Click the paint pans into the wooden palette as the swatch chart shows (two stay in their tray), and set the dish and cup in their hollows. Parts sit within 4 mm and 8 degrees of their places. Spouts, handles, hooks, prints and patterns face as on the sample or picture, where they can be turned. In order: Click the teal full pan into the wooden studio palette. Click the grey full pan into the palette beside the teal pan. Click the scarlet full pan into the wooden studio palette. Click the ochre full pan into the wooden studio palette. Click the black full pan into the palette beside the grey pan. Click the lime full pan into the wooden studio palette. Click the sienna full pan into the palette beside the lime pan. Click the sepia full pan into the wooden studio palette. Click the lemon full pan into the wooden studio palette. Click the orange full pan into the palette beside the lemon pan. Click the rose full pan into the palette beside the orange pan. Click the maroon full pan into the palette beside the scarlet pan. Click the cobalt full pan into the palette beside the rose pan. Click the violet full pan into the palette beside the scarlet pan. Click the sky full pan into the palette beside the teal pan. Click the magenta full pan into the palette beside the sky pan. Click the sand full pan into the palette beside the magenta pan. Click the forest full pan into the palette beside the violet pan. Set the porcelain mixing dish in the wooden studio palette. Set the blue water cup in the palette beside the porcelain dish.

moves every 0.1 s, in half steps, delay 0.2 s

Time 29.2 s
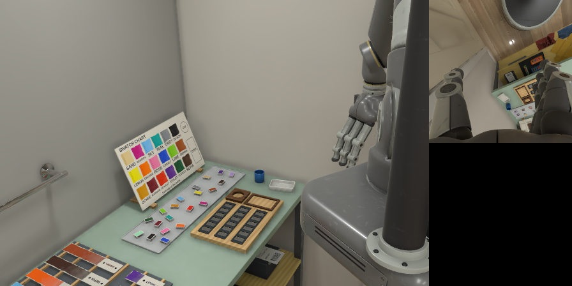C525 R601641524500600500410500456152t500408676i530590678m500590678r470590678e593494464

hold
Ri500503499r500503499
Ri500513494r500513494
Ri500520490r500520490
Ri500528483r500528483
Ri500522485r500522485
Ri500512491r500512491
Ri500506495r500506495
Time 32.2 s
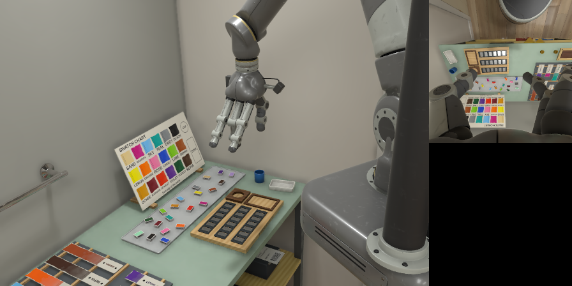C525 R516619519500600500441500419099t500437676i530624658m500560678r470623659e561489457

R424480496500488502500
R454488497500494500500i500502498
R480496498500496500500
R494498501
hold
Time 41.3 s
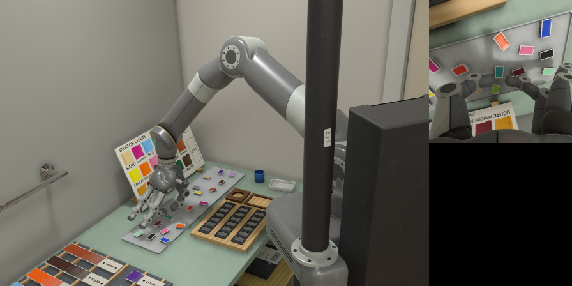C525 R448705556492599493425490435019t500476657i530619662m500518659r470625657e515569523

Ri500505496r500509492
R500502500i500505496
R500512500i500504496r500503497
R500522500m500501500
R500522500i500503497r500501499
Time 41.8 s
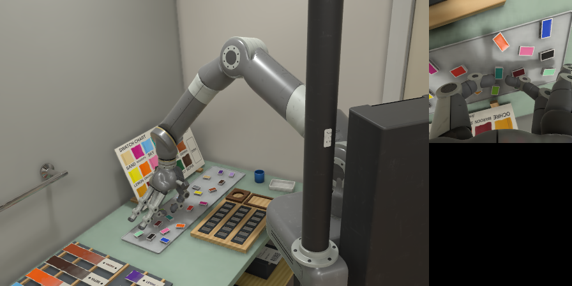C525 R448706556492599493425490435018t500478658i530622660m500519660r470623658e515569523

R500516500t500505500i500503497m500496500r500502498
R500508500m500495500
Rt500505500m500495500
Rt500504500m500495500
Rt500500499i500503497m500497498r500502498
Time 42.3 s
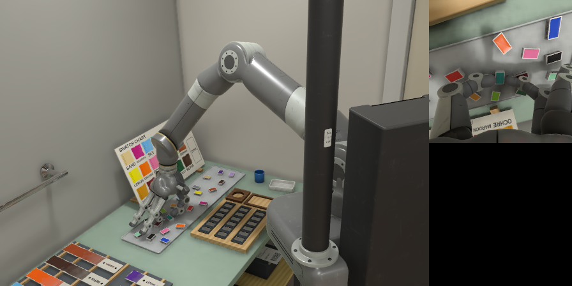C525 R448710556492599493425490435014t500480658i530621660m500517660r470622659e514572525

Ri500500499r500499501
Ri500499501r500497502
R500500500t500502500i500499501m500497499r500497502
R500494500t500502500r500497502
R502486500i500499500r500494504
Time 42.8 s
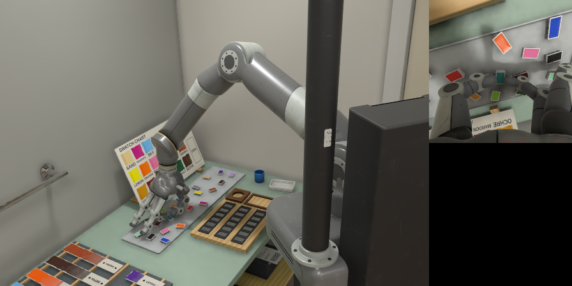C525 R448710556492599493425490435011t500481657i530618663m500516660r470620661e514572525

R506474500i500499501r500493505
R526456498500494500500
R552444497500488498500i500497502e535442486
R584458497502482498500i500499501
R606480495502478496500
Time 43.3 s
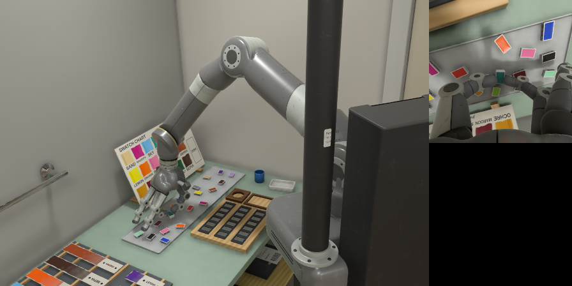C525 R449706556492599493425490434011t500481658i530617663m500516660r470613666e517567524

R618494494502476496500
R616498494502476496500
R606508493502478498500
R588518494502480498500
R554522498502488498500
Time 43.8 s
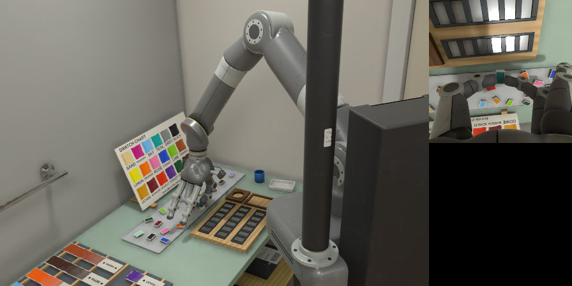C525 R479699555496600495441493420011t500481658i530616664m500516660r470611667e532553522

R524520500
R508512497500498498500
hold
hold
hold
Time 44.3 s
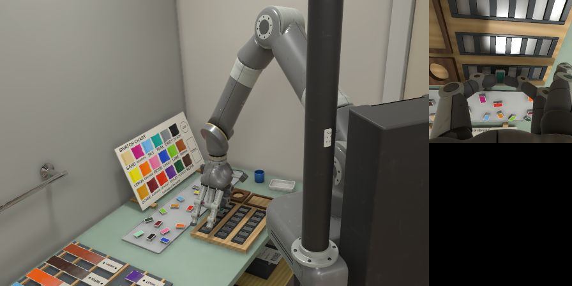C525 R492703554497600496449495414011t500481658i530616664m500516660r470611667e538552524

R498508502t500503498i500501499m500495498
R500516502500502500500t500509495m500487493
R500516502t500513492i500499501m500480488r500496502
R500512500i500498501m500479487r500494504
R502512498t500514492i500498501m500478487r500493504
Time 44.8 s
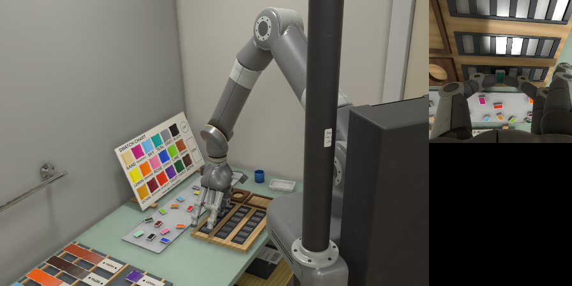C525 R492705554497600495449495414011t500481658i530615665m500516660r470611667e537553525

R500514500i500498502m500477486r500494504
R500518500t500515492i500494504r500495503
R502522500i500493504m500475485r500496502
Rt500515491i500495503r500496502
R500520500t500516491i500495503m500474484
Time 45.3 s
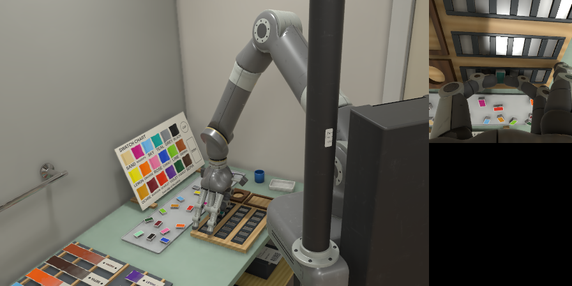C525 R492707554497600496449495414011t500482657i530611668m500516660r470603673e536554526

Ri500494503m500473484r500495502
hold
R500518500t500513493i500497502m500478488r500496502
R500512500t500504498i500501500m500492497r500500501
R500506500t500499500i500502499m500500501r500501500
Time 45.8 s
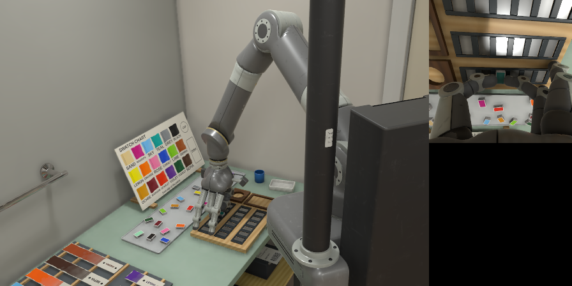C525 R492707554496600496449494414011t500482657i530603672m500516659r470601673e537554526

R500502500t500498500m500502500
R500498500t500497500m500503500
R500490500
R498478502t500498500m500502500
R491464517t500498500i500508495m500502500r500509495
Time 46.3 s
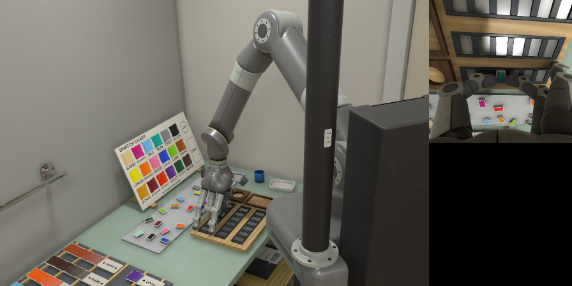C525 R492707554497600495449494414014t500480657i530604672m500518660r470602673e537554526

R483460539498502500500i500514491r500516490
R471472570498506500500t500499501i500515489r500516489
R460490597498508500500i500511491r500512491
R453500607496508502500i500505496r500509493
R453502609498508502500i500503497r500506495
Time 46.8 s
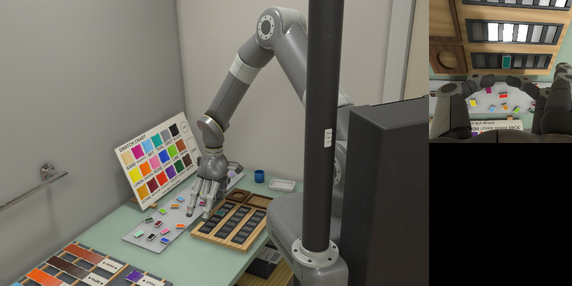C525 R488698563497600495447494415019t500478657i530618663m500520660r470615665e539553526

R455502607498508502500i500504497r500503497
R455502603498508502500i500505496
R458516597500508504500i500508493r500502498
R463530585502508504500i500505496r500504496
R476532558i500502498
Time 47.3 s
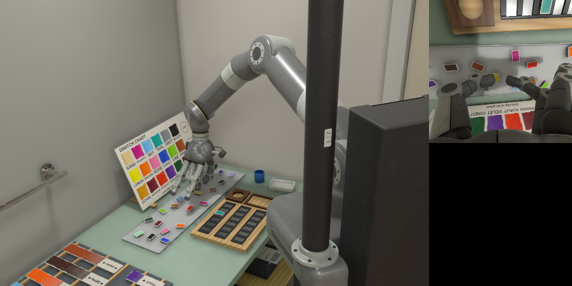C525 R475699592495600491441490420019t500477658i530619662m500520660r470622660e534574538

R488526529502502500500
R497514510r500503497
R500504502502500502500
hold
hold
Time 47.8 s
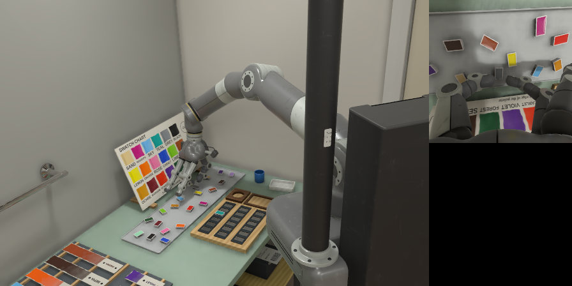C525 R470705605494599491438490422019t500477658i530624657m500520660r470621660e528592542

R500514500r500503497
R500524500
R500524500
R500514502r500503497
R500508500
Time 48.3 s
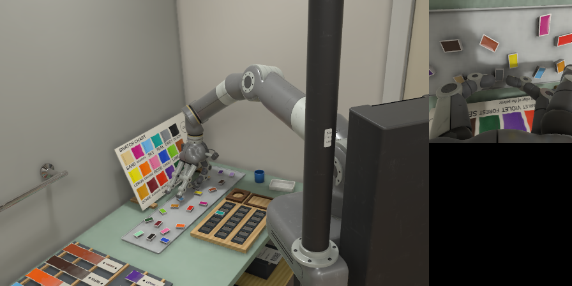C525 R470708605493599492438489422019t500477658i530624657m500520660r470620661e528593542

Rr500503497
Rr500506495
Rt500504500m500496500
Rt500505500
Rm500496500r500503497
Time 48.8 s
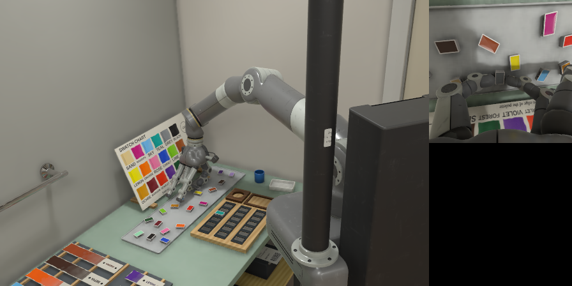C525 R470710605493599492438489422019t500477658i530624657m500520660r470619662e528595543

Rt500504500m500496500
Rt500499500m500499500
Rt500500499i500497503m500497499r500500499
Ri500494505r500499501
R500500500t500502499i500493506m500497499r500498502
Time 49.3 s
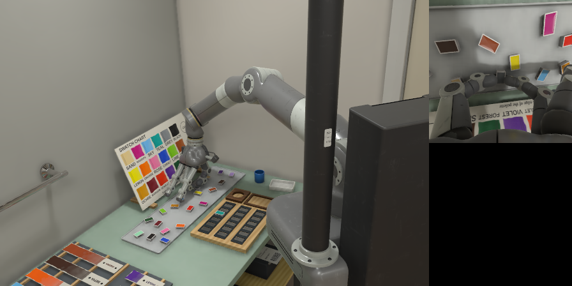C525 R470710605493599492438490422012t500482658i530624657m500517660r470622660e528594543

R500494500r500499501
R502486500i500495504r500498501
R504474496
R513456479500498500500r500499501
R523444458500496500500i500498501r500495503
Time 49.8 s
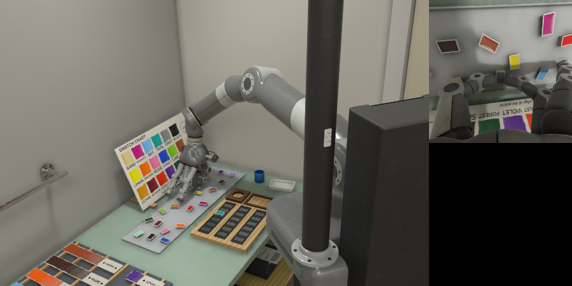C525 R470709605493599492438490422011t500481658i530617663m500516660r470618663e528593542

R538456435498494500500
R547478419498492500500i500498501r500498502e532412474
R552494410498492500500i500497502r500498501
R552498408498492500500
R554500406496492500500r500502498
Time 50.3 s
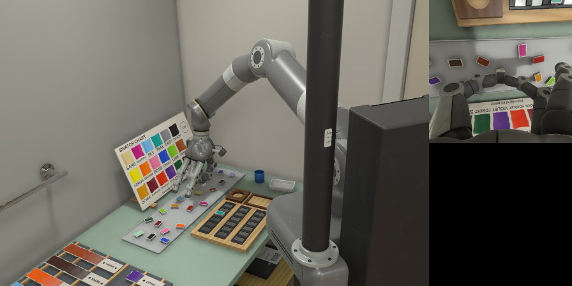C525 R477699592493599492442489420011t500481658i530613666m500516660r470613666e536572538

R554500406496492500500
R551508417498492498500
R541516429498494498500
R527520452498496500500
R513518479498498500500
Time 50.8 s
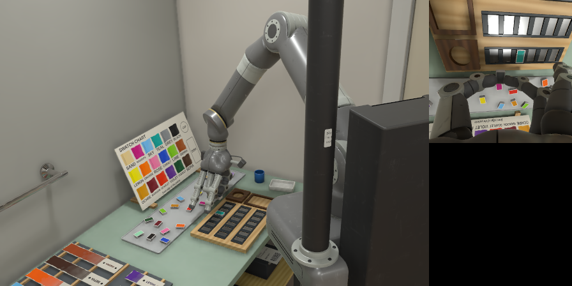C525 R492699567493599491448489415011t500481658i530611668m500516660r470611668e544556530

R504512494
hold
hold
hold
R500510500
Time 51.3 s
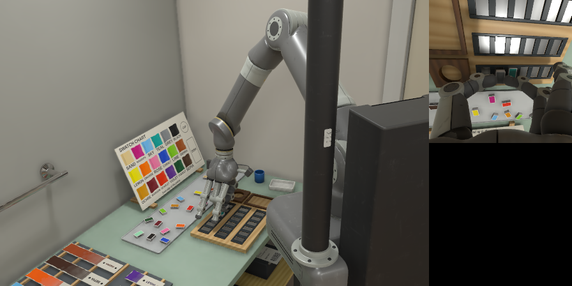C525 R496703560494599490449488415011t500481658i530611668m500516660r470612668e545555530

R502518502500498500500t500505497m500491495
R502516502t500511494i500498501m500482489r500504497
R502512500t500513493i500495503m500480488r500503498
R500512500i500494504m500479487r500501499
R500514500t500514492i500494504m500478487
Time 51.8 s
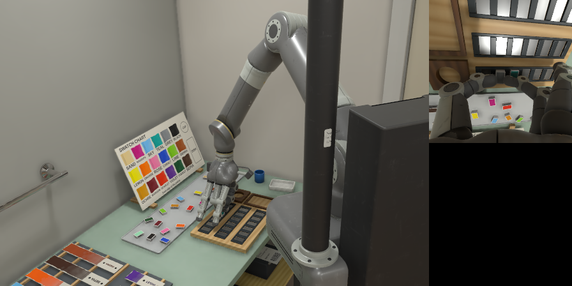C525 R496706561494599489450488414011t500481658i530610668m500516660r470612668e545557531

R500516500i500495503m500477486r500499501
R500520500t500514492r500496503
R500520500
Rt500515492i500497501m500475485r500498501
hold
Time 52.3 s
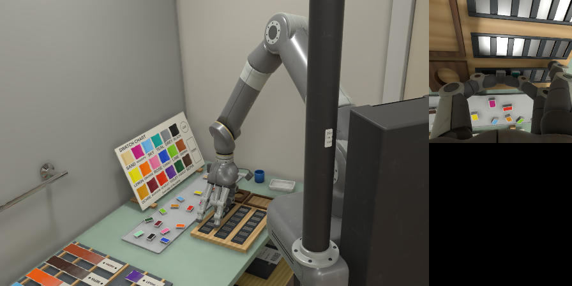C525 R496707561494599490450488414011t500482657i530603673m500517660r470612668e544558532

Rt500516492i500496502m500473484
Rt500512494i500498501m500479489r500498501
R500512498t500504498i500501500m500492497r500499501
R500506498t500499500i500502499m500501500
R500502500t500498500m500502500
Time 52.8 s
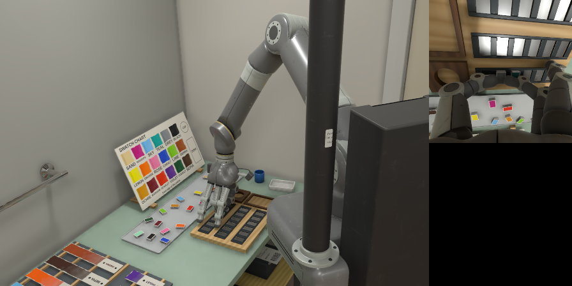C525 R496707561493599489450488414011t500482657i530598675m500517660r470609669e545558532

R500498500t500497500m500503500
R500488500
R496478500t500496500m500504501
R478464505500498500500t500492500i500512493m500507500r500508494
R457460511500494500500t500493501i500516490r500509493
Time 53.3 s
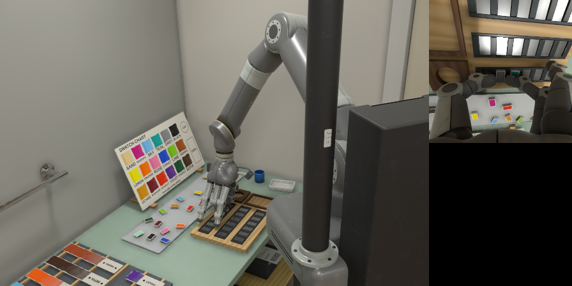C525 R496705561494599489450488414016t500480657i530600674m500519660r470608670e545557531

R421474521502490500500i500518488r500513490
R396494529502488498500i500513490r500510492
R392518531502486498500i500509493r500507494
R406532526502488500500
R443532516502492500500i500503498
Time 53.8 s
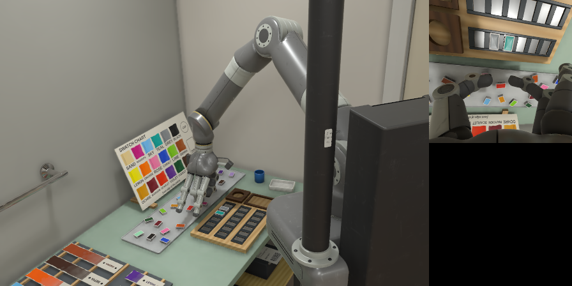C525 R477699566495599490457489410030t500473657i530620661m500526660r470622659e538559530

R474526508i500501499r500503497
R494514504
R500504502i500501499
Ri500503497
Ri500503497
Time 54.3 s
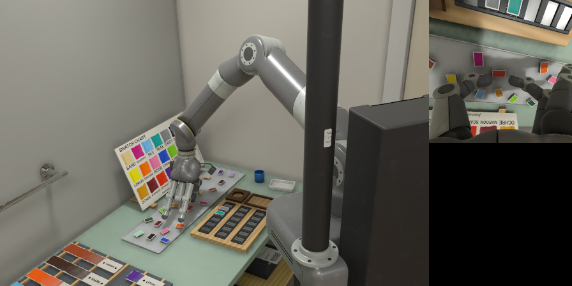C525 R466706569497599490462490408030t500472658i530622659m500526660r470622659e528571533

R500502500
R502512500i500503497
R502522500
R500524500e490514503
R500516498t500504500i500503498m500496500r500503497e492508501
R500508498t500505500e496504500
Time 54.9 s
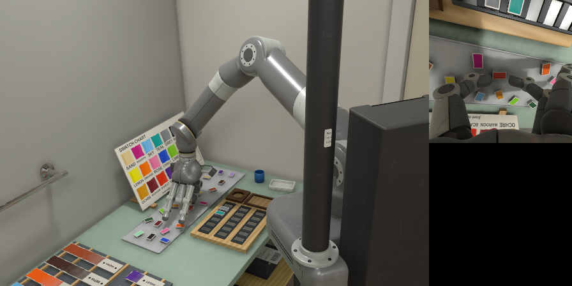C525 R466708569496599490462490408030t500472658i530622659m500526660r470622659e527572534

Rm500496500e500502500
Rt500503500m500496500r500503497
Rt500499500i500500501m500498500
Rt500499499i500495505m500497499r500500499
Ri500493506r500498501
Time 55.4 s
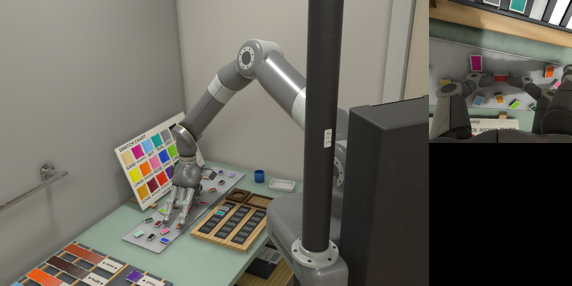C525 R466711569496599491462490408024t500476658i530624657m500523660r470621660e526573534

R500498500t500502499i500494505m500497499r500498501
R500494500r500501500
R500486500i500501499r500502498
R504476498500504500500
R519456487500520500500i500502498m500497499r500499501
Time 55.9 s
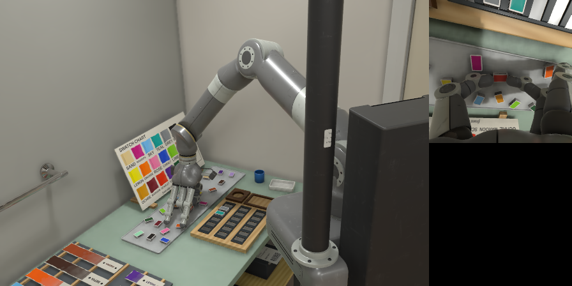C525 R466710569496599491462490408022t500475657i530615665m500521660r470614666e527573534

R536444472498536500500r500495503
R557456456498556502500r500496503
R577478445498574500500r500499501
R582492439498582500500r500498501
R580498437498582500500i500505496r500499500
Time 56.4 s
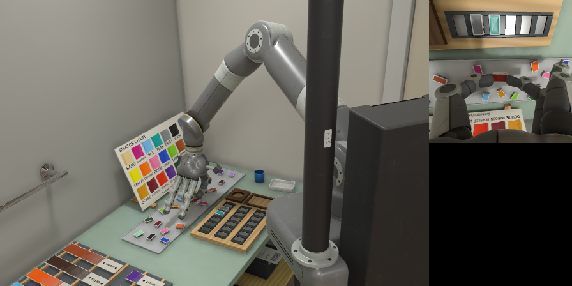C525 R473699563493599492438489422022t500475658i530612668m500521660r470612667e533559528

R582500437498582500500r500501499
R582500437498582500500r500499500
R582500437498582498500
R580502439500578498500
R571510445500572500500
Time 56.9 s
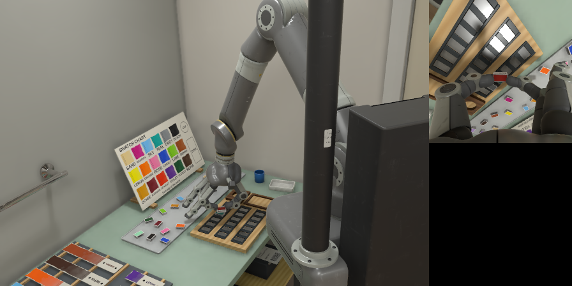C525 R494698548488599498402488482022t500475658i530612668m500521660r470613666e539543515

R561518454500562500500
R538520471498538498500
R517518487498516498500
R506512496
R500504498500500500500
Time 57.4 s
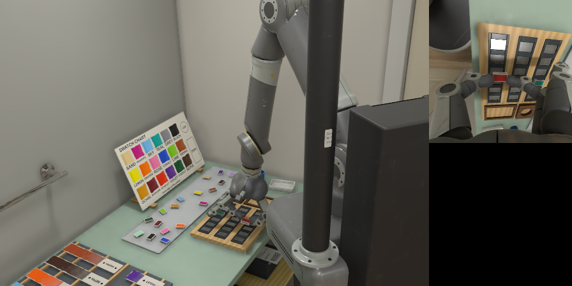C525 R513701533489599506413488548022t500475658i530612667m500521660r470610668e539538509

hold
R500500500
Rt500503499i500505496m500495498r500501499
R502508500t500509496m500487494r500501500
R500516500500502500500t500514493i500503498m500479488r500497502
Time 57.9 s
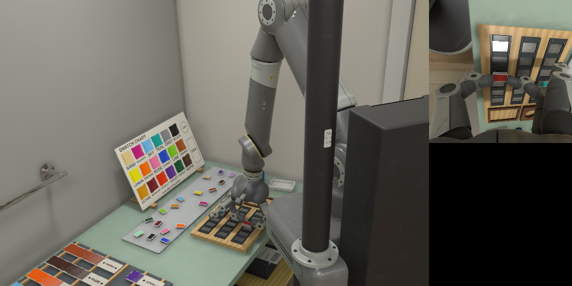C525 R514703532490599506414488550022t500475658i530612667m500521660r470610668e539539510

R500518500i500501499m500478488r500495504
R500514502t500515492i500499500m500477487r500492505
R500512500t500516491i500498501m500476487r500493504
R500514500i500495503
R500518500t500516492i500492505m500474486r500495503
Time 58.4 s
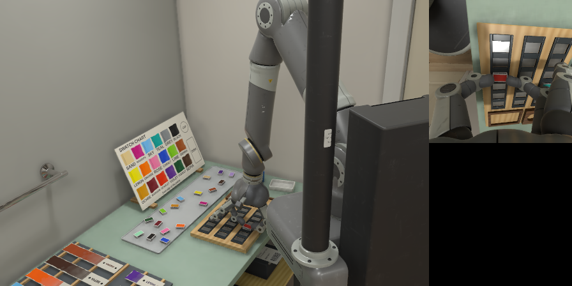C525 R514706532490599506415488551022t500476658i530612667m500521660r470606671e538541513

R500522500500500500500i500492505m500474485r500494503
R500522500t500517492i500493504m500473484
hold
Ri500496502m500471483r500492504
Ri500496502r500492504
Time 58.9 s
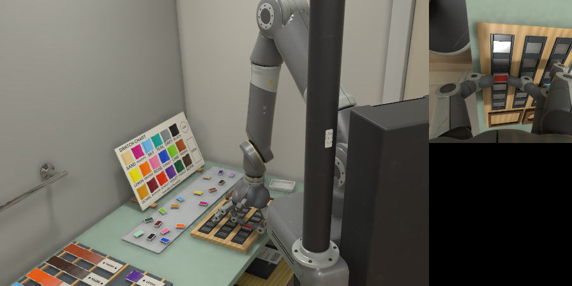C525 R514707532489599507415487551022t500477656i530603672m500522660r470604672e538542514

Rt500513495i500497501m500477488r500494503
R498512500t500504499i500501500m500491497r500499501
R498506500t500499500i500503499m500500501r500502499
R498504500t500498500m500502500
R498498500t500497500m500503500
R498490500
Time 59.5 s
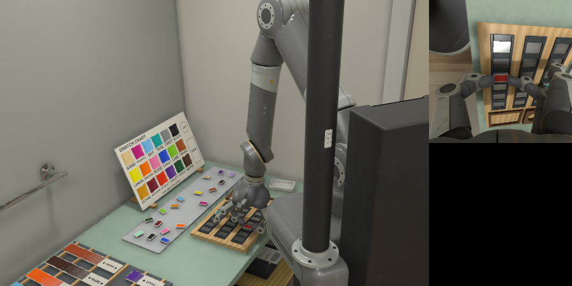C525 R514707532489599507415487551022t500476656i530601674m500522660r470603672e538542513

R494480502498502498500t500500502i500523483m500499500r500522485
R481466513500510498500i500519487r500517489
R462458527500522500500r500516488
R433470544498540500500i500507494r500507494
R408490562498554498500i500504496r500504496e418522469
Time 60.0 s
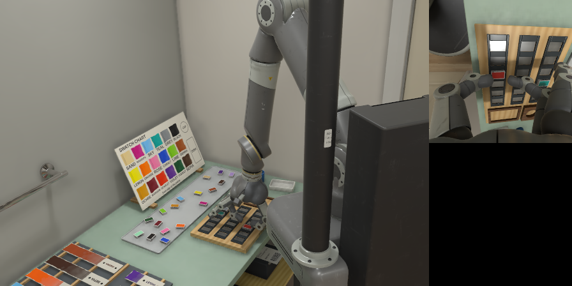C525 R512702534490599507417487554026t500474657i530617663m500523660r470618663e537539508

R392500571500560498500
R391500573500562498500i500504496
R392500571500564500500i500503497
R393500573502564500500
R391502573502564500500
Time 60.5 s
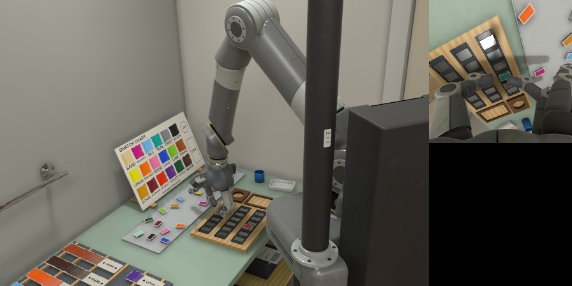C525 R488698550495599509453489587024t500475658i530621660m500523660r470624657e516545499

R392504571502562500500i500503497
R404516566502556502500
R420530557500546502500i500503497
R448532535500528502500i500503497
R477526518502512502500i500503497
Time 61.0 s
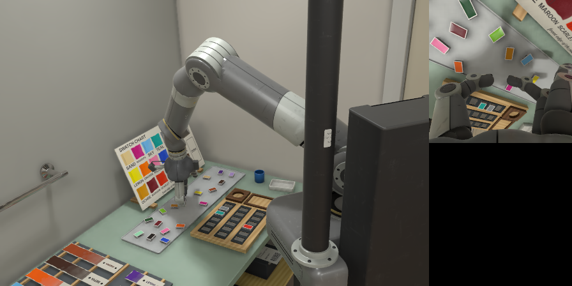C525 R459700570502599510510490599024t500475658i530619662m500523660r470624657e493568496

R494512506i500503497
R502504502i500503497
R502500500500500502500
Ri500505496
R500502500
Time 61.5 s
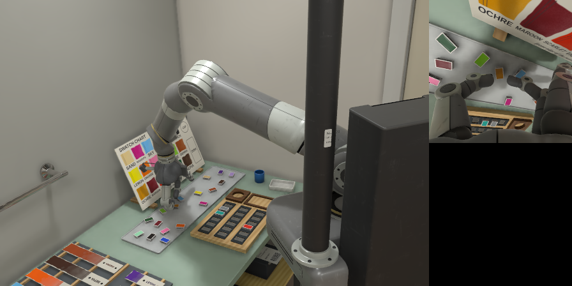C525 R452705575503599510524490597024t500475658i530616664m500523660r470624657e489579498

R500512502500502500500
R500522502500504500500i500505496
R502524502i500504496
R500518500t500504500m500496500
R500508500t500505500i500503497m500495500
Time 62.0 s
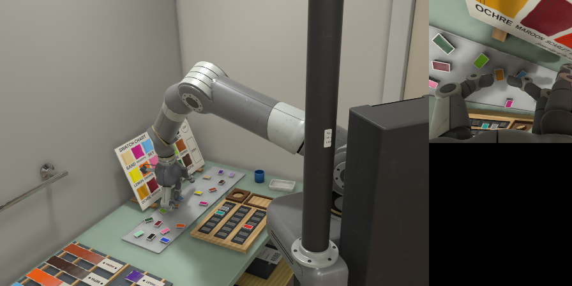C525 R452708575503599510525490596024t500475658i530621660m500523660r470624657e489580499

Rm500495500
Rt500504500m500495500
Rt500503500m500495500
Rt500503500m500495500
Rt500500499m500498499r500500501
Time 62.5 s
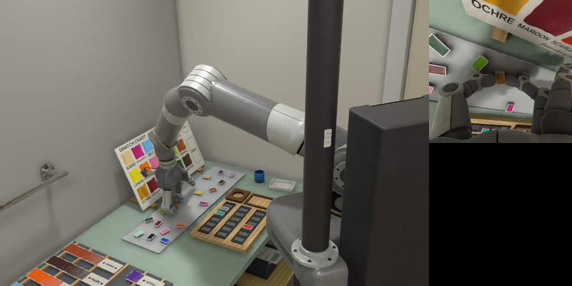C525 R452710575503599510526490596014t500479658i530621661m500517660r470624657e488582499

Ri500501499m500497498r500496503
Ri500499501r500494505
R500500500t500503498i500498502m500496498r500493506
R500498500t500503499r500495504
R500496500i500498501r500494505
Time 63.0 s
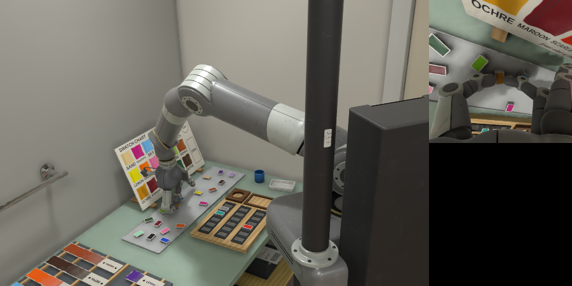C525 R452710575503599510526490596013t500479658i530619662m500515660r470621660e488582499

R500494500r500493505
R502486500
R506476496i500495503
R521456479500502500500
R541446459500506500500i500495504
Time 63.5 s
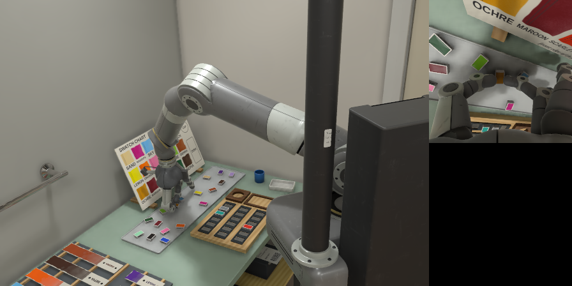C525 R452709575503599510526490596011t500480658i530616664m500515660r470612667e489580499

R564456436498510500500
R583478416496512500500
R590494408496512500500e527430452
R594500406498514500500
R592500406498514498500
